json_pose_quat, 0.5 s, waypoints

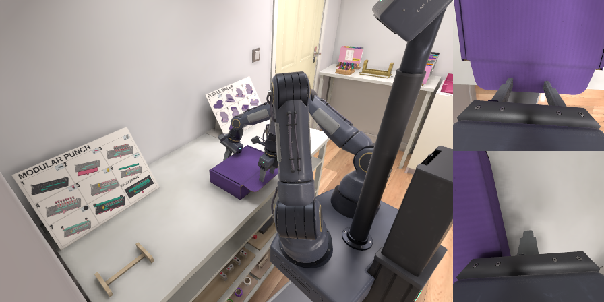R 664 -1 854, 22 27 -94, 96 8 25, 0. L 392 -19 901, 17 3 -98, 15 -99 0, 65. Base. Camera -223 629 1594, 69 -49 -54, -61 -79 -6
{"right": {"position": [0.664, -0.001, 0.854], "rotation": [0.008, -0.654, -0.735, -0.177], "gripper": 0.000}, "left": {"position": [0.392, -0.019, 0.901], "rotation": [0.007, -0.993, -0.075, -0.088], "gripper": 0.065}, "base": [0.000, 0.000, 0.000]}

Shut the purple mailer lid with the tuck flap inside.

{"right": {"position": [0.650, -0.003, 0.859], "rotation": [0.009, -0.651, -0.738, -0.177]}, "left": {"position": [0.385, -0.019, 0.852], "rotation": [0.007, -0.993, -0.079, -0.087]}}
